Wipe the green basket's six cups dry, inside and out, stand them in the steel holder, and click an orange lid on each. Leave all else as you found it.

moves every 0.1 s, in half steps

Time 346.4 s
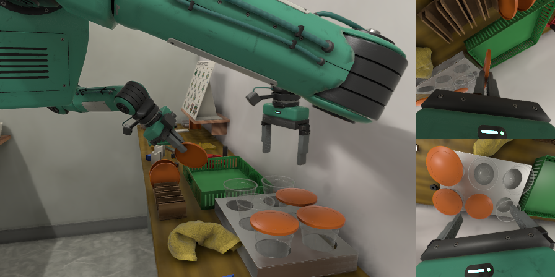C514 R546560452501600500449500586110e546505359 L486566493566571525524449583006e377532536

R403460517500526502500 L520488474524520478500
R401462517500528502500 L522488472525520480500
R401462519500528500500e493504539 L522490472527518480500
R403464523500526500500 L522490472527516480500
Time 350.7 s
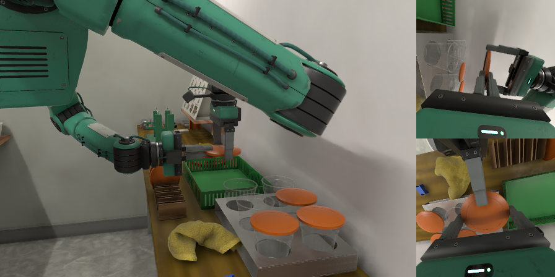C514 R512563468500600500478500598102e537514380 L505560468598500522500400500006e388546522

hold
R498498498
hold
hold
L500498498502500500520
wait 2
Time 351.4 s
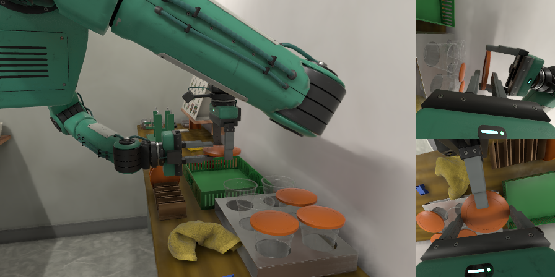C514 R512563468500600500478500597102e537514380 L505560469598500522500400500026e388546523

hold
L496500496
L481500493
L463498493498498500500
L446498500490494505500
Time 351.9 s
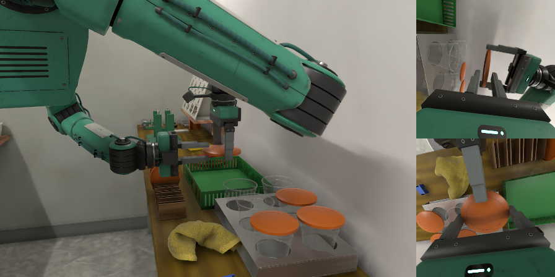C514 R512563468500600500478500597102e537514380 L502561468597500522500400500026e385546522

R500498496 L439502510483490509500
R505502488500496500500 L454504523477488514500
R514508477500490500500 L474506534473486516500e481488513
R531516460500480500500e517492457 L485506537473484516500e491488513
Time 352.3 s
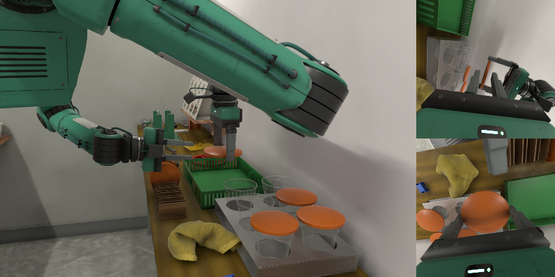C514 R513564466500600500474500597102e538514377 L491562473594514530509402518026e377544524

R544520443500474500500e522490438 L487504537473484516500e491488511
R547522434502470500500e519490428 L482504533471484516500e489486511
R547524432500468500500 L480506534471484516500e489486513
R545524435500470500500 L483506535473484516500e493486515
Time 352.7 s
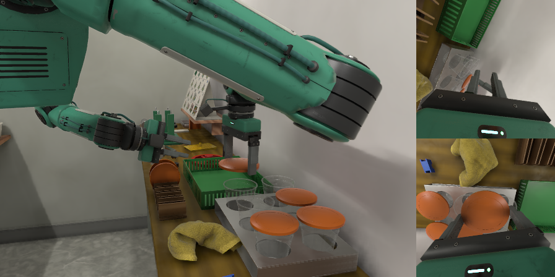C514 R523569453500600500453500588102e542512363 L488563481587533536517410540026e374541527

R546522441500472500500 L483506537473484516500e495484516
R533516456500478498500 L483506535473482516500e495484514
R520510470500486498500 L482506533473482516500e497484514
R509504485 L482508533473482516500e499484514
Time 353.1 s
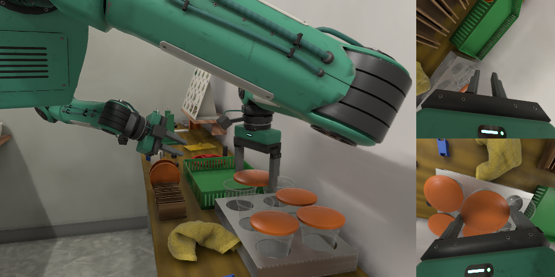C514 R531573443500600500439500579102e544511352 L484565489577551538521423560026e372537530

L482508531475482516500e501484514
L480510532475480518500
R498498498 L482510529475480518500
L482510527475480518500
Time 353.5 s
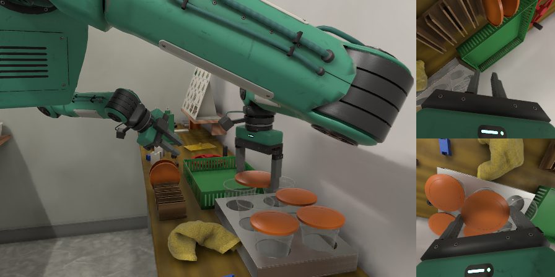C514 R531573442500600500439500579102e544510351 L480567497564568536520440577026e372534533

L482510527477478520500
L482510527477478520500
L482510525477478518500
L482512525479478520500
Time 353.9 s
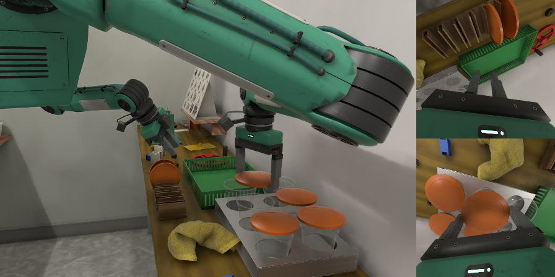C514 R531573442500600500439500579102e544510351 L476570503547582532513457589026e373532535

L482512525479478520500
L484510523479478520500
L482510523479478520500
L482510523479478518500
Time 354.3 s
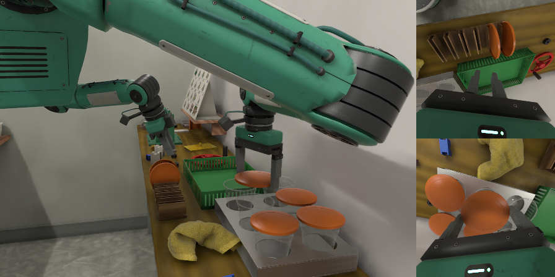C514 R531573442500600500439500579102e544510351 L473573509529593525503474596026e374530537

L482508523477478518500
L483508521477478520500
L483508521479478520500
L483508521479478520500
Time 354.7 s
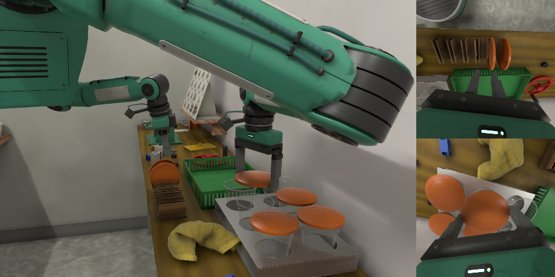C514 R531573442500600500439500579102e544510351 L469575513514598513491488599026e375530537

L483508519481480517500
L487504515485486513500
L491502509491490509500
L494500502496494504500
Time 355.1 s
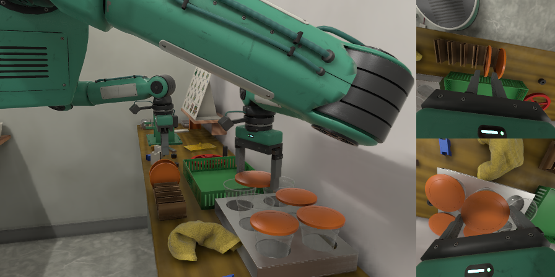C514 R531573442500600500439500579102e544510351 L466576518501600500477500597026e376529538

hold
L500498498
hold
R500502498 L500500500
R500516498 L498510502
